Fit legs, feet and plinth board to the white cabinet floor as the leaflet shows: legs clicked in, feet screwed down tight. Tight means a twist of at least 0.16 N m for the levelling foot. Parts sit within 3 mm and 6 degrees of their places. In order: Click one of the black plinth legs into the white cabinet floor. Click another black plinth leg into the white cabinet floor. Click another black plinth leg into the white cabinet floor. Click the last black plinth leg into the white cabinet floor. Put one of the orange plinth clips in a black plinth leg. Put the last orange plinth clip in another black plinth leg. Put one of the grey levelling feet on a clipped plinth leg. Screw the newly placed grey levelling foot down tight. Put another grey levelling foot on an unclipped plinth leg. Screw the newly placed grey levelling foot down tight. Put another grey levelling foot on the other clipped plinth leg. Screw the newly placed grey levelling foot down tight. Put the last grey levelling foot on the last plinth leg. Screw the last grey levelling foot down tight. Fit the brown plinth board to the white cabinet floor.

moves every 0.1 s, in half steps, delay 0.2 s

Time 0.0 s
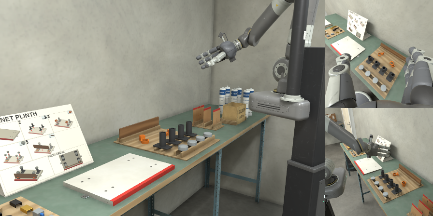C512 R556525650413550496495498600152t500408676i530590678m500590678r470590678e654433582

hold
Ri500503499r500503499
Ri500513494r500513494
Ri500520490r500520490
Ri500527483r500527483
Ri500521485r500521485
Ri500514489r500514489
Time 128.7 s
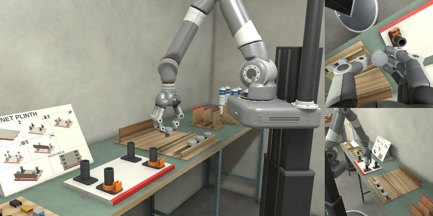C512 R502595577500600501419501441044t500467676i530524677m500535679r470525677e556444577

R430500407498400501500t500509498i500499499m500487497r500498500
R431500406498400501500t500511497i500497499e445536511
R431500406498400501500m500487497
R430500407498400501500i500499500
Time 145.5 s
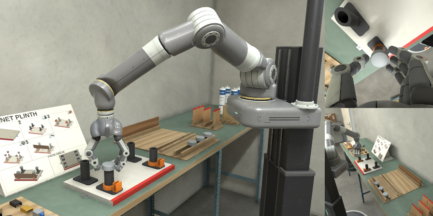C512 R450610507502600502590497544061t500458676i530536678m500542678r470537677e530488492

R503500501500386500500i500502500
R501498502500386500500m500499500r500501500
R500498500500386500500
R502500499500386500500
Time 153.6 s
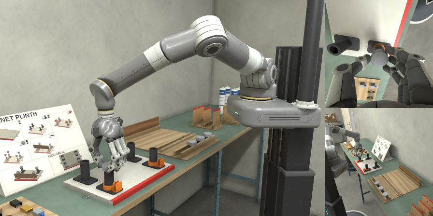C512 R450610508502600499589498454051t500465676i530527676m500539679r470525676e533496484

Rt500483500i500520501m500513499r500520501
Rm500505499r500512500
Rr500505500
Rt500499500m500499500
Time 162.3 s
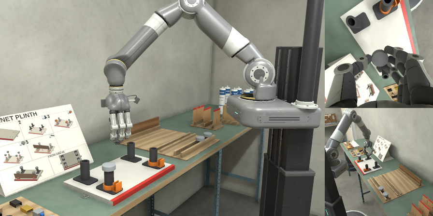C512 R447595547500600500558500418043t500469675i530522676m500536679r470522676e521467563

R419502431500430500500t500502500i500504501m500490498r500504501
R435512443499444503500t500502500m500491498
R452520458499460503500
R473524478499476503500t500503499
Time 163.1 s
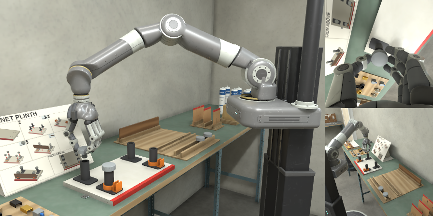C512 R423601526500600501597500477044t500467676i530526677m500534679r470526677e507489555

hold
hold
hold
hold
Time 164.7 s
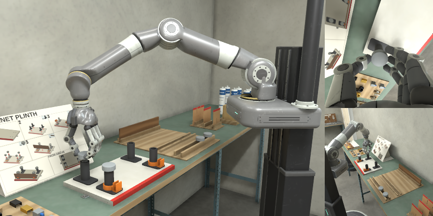C512 R423605527502600500597498477044t500467676i530525677m500534679r470525677e505492555

Rt500507499i500499500r500499500
Rt500509498i500498500m500488498r500498500
R500504500500502500500t500514496i500496499m500486496r500496499
R500508500500506500500i500496499m500485496r500496499
R500508500500512500500t500514496i500496499m500484496r500496499
R502508499500524500500m500483496
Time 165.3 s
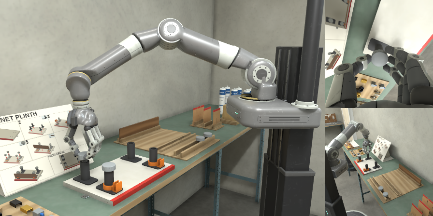C512 R423606527502600500597498475043t500469676i530523677m500535679r470523677e505493555

R503504501500554500500t500513497i500499500
R504502499498586501500t500511497m500486497r500501500
R504504499498598501500i500501500
R504504499500600500500t500510497i500502500m500487497
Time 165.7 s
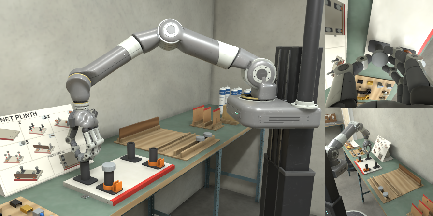C512 R423607527502600499584498446043t500469676i530520676m500535679r470521676e505492554

R503502498500602500500t500509498m500486497
R503502498500602500500
R503504498500602500500t500512497i500499500m500484496r500499500
R502504496500602500500t500513496
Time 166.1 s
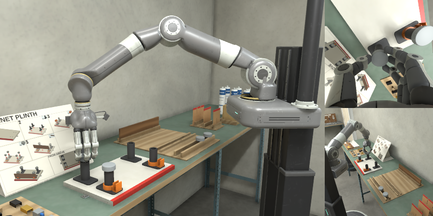C512 R424607527500600498522498403043t500468676i530522676m500535679r470522676e507489549

R502502496500604500500
R502502496500604500500
R499502496500604500500
R499502496500604500500t500511497
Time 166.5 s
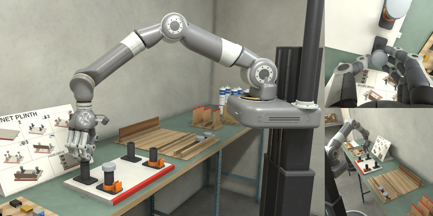C512 R424607527498600498446498416043t500469676i530521676m500535679r470521676e508486543

R499502496500606500500
R498502497500606500500
R498502497500608500500
R498502497500610500500
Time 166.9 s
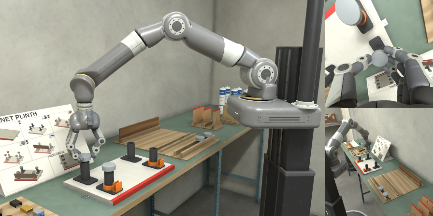C512 R424607526498600500402498482043t500469676i530521676m500535679r470521676e509486535

R497502499500610500500
R497502499500610500500
R497502499500610500500
R498502501500610500500
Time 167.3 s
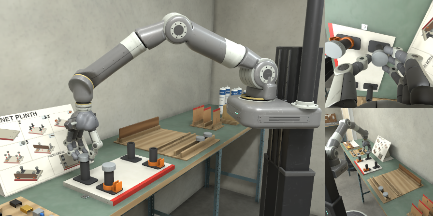C512 R424607525498600501421498561043t500469676i530521676m500535679r470521676e510489526

R498502501500610500500
R498502501500610500500
R499502503500610500500
R499502503500610500500
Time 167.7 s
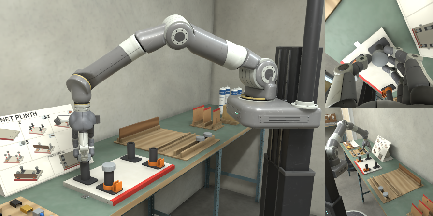C512 R423607525500600502495498600043t500469676i530521676m500535679r470521676e511493519

R501502504500610500500
R501502504500610500500
R502502503500610500500
R502502503500610500500
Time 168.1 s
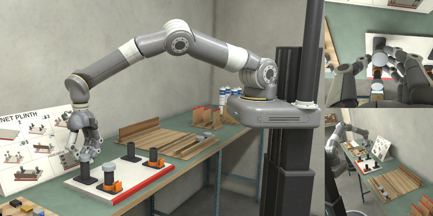C512 R423608526501600501572498570043t500469676i530521676m500535678r470521676e511498513

R502502503500610500500
R504502502500608500500
R503502501500586500500
R503502501500554500500
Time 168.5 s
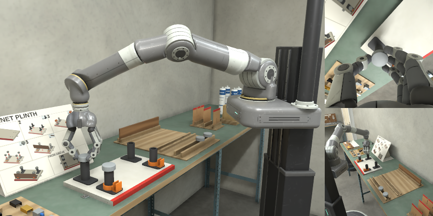C512 R423608527502600500600498492043t500468676i530521676m500535678r470521676e512503508

R503502501500536500500
R502502499500532500500
R503502501500534500500e504522481
R503502501499534498500e508550466
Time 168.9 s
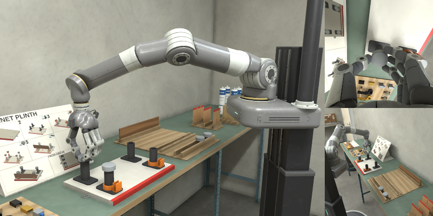C512 R423608527502600499588498452043t500468676i530521676m500535678r470521676e512505506

R503504501500532500500e510578454
R502502499500520500500e507564468
R502502499500506500500
R502502499
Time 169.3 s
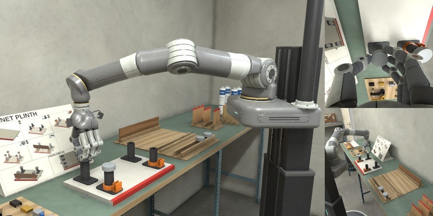C512 R423608527502600499573498432043t500468676i530521676m500534678r470521676e514518499

hold
Rt500510498m500487497
R502502499500502500500t500504499m500494499e501514494
R502502499500504500500t500499500m500501500r500501500e502526492
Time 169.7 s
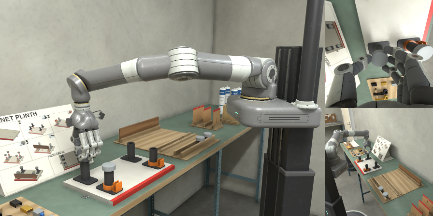C512 R423608527501600498572498431043t500468676i530521676m500534678r470521676e514518498

R502502499500486500500t500498500i500502500m500502500r500502500e502510496
R500502500500460500500t500497500i500504500m500503500r500504500
R499502498500432500500t500497500i500505500m500504500r500505500
R497500499500408500500t500491500i500514501m500508500r500514501
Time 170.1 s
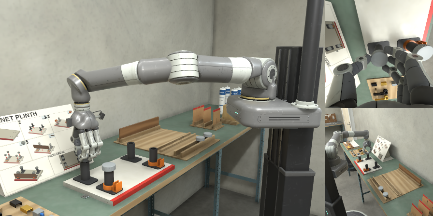C512 R423608527501600499577498436047t500466676i530522676m500536678r470522676e515520498

R497498499500396500500i500514501m500505499r500514501e495474513
R499498498500392500500t500495499i500511501m500500499r500511501
R500500500502392499500t500499500i500506501m500498500
R499500498500392500500
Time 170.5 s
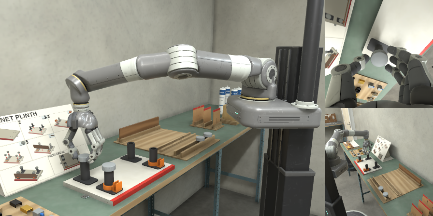C512 R423608526502600500600498503061t500458676i530535677m500542678r470535677e514514500

R501500497500392500500m500499500e500474510
R502498499500392500500m500499500
R502500499500392500500r500501500
R502500499500392500500
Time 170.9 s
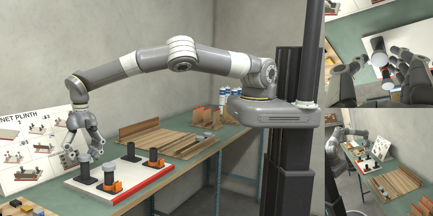C512 R423608526502600502565498576059t500458676i530539678m500540678r470539678e513508503

R502500499500392500500
R503500501500392500500e501472516
R504500499500392500500
R503500501500392500500
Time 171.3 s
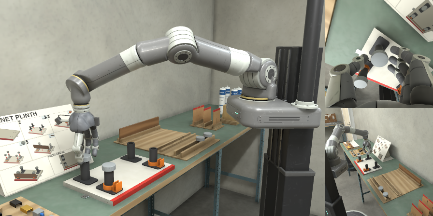C512 R423608526500600502487498599058t500458676i530539678m500540678r470539678e513501507

R501498502500392500500
R503500501500392500500
R503500501500392500500
R502500503500392500500
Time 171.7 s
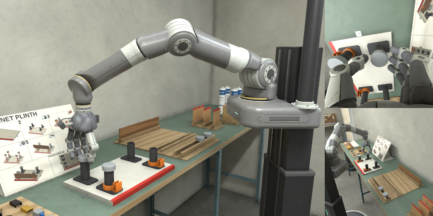C512 R424608526498600501417497556058t500458676i530539678m500540678r470539678e513494514

R501500504500390500500e494484533
R499500503502392499500
R500500500502392499500
R499498503500392500500
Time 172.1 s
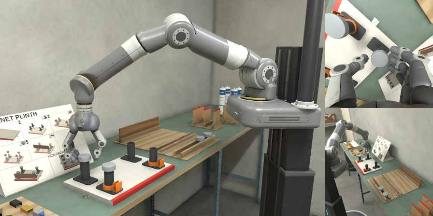C512 R424609526497600500403497475058t500458676i530539678m500540678r470539678e511490522

R501500504500392500500
R499500503499392498500
R498500501499392498500
R498500501500392500500
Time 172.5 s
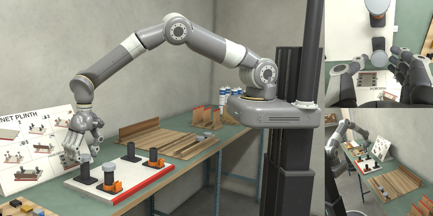C512 R424609526498600498454498411058t500458676i530539678m500540678r470539678e509488532

R498500501500392500500e494504526
R497500499500392500500
R497502499500392500500
R498502501500392500500
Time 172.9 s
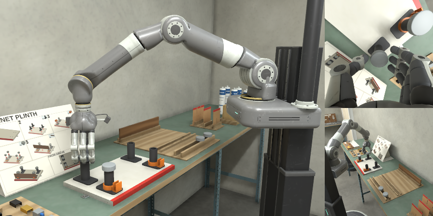C512 R424608527501600498536498407058t500458676i530539678m500540678r470539678e507489538

R498500501500392500500
R499500498500406500500
R499500498500448500500
hold
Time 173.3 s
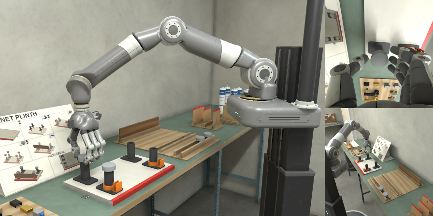C512 R423609527502600499593498463058t500458676i530539678m500540678r470539678e506491544

R500500500500500500500
hold
R500500500500500500500t500506500i500494500m500494500r500495500
R500500500500496500500t500512500i500489500m500488500r500489500
R500498500500494500500t500504500i500498500m500498500r500498501e498502511
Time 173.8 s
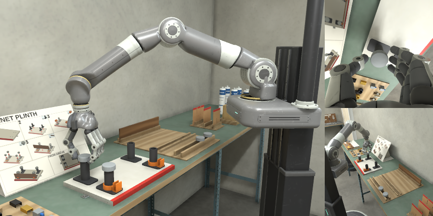C512 R423609526502600500597498477058t500458676i530539678m500539678r470539678e506491545

R500498500500500500500t500505499i500499500m500498500r500499500
R500500500500512500500t500509497i500498499m500495498r500498499
R501500502500532500500t500516495i500492498m500491498r500493498
R501500502500554500500m500491498
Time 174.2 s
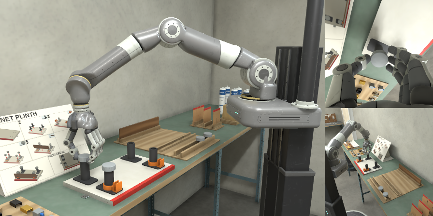C512 R423609526502600500597498477047t500466676i530533678m500535678r470534678e506491546

R503500501500578500500t500517496i500492499m500487498r500492499
R504498499500596500500m500486497
R506498498500604500500i500495499m500484497r500495499
R506500498500604500500t500516495i500496499m500482496r500496499
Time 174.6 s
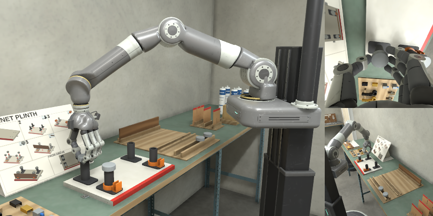C512 R423609527502600499575498434043t500470675i530524676m500536678r470526676e506490543

R505500497500606500500
R505500497500608500500t500517495r500498500
R504500495500608500500e511494459
R503500493500610500500
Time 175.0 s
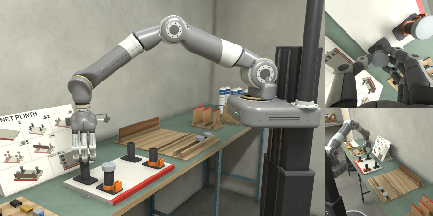C512 R424609527500600498504498400043t500470675i530520675m500536678r470522675e508489538

R503500493500610500500
R500500493500608500500
R498500494500608500500t500515495
R498500494501608502500t500514496i500501501m500482497
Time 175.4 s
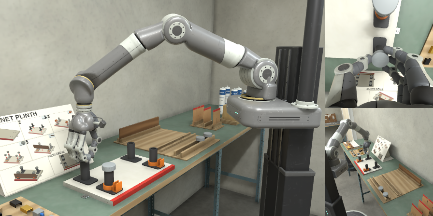C512 R424609527498600498429497430043t500470675i530520675m500536678r470521676e510488529

R497500495501608502500
R497500495500610500500m500483497r500500501
R495500496500610500500t500513496i500501500m500484496r500501500e506526455
R496500498500608500500t500511497m500486497r500501500
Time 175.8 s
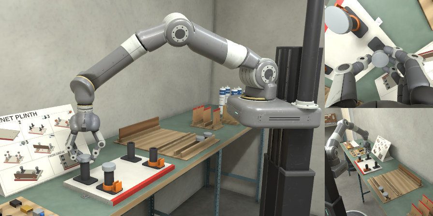C512 R424609526497600500400497506043t500470676i530521676m500536679r470521676e511491520

R496500498500608500500t500510497i500502500m500487497r500502500
R496500501500608500500m500485497
R496500501500608500500t500511497
R497500502500608500500t500513496i500499500m500484497r500499500
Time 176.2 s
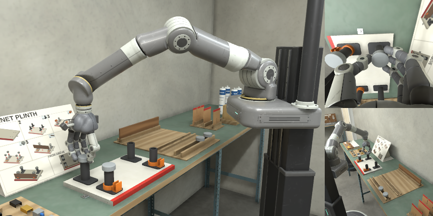C512 R424609525499600502438498578043t500470676i530522676m500536679r470523676e513497512

R498500504500608500500t500515496i500498500m500483497r500498500e503534472
R498500504500608500500t500515495m500483496
R498500504500610500500t500514496
R501500504500608500500t500513496m500485497r500501500
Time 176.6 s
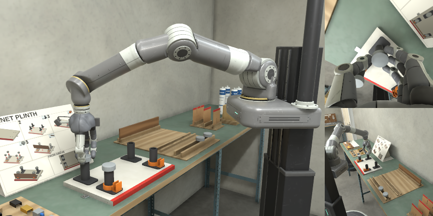C512 R423609525500600502516498599043t500470676i530522676m500536679r470522676e513504506

R502500506500608500500t500511497i500501500m500487497r500502500
R502500506500608500500t500510497i500502500
R503500505500608500500m500486497
R503500505500608500500t500511497e505534482
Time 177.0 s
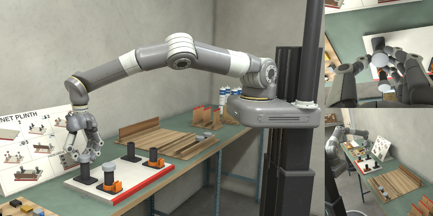C512 R423609526502600501584498554043t500469676i530521676m500536679r470523676e513510503

R505500504500610500500t500514496i500499500m500485496r500499500
R504500502500610500500t500516495i500498500m500484496r500498500
R504500502500608500500
R506500501500582500500
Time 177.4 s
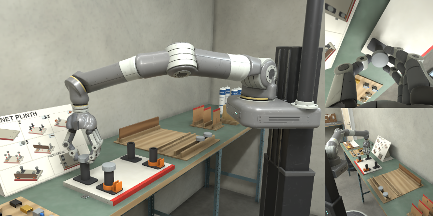C512 R423609527502600500596498473043t500469676i530522676m500535679r470523676e513517500

R504500499500538500500t500514496
Rt500513496i500501500m500485496r500501500
R503500498500500500500t500512497m500486497
Rt500511497r500502500
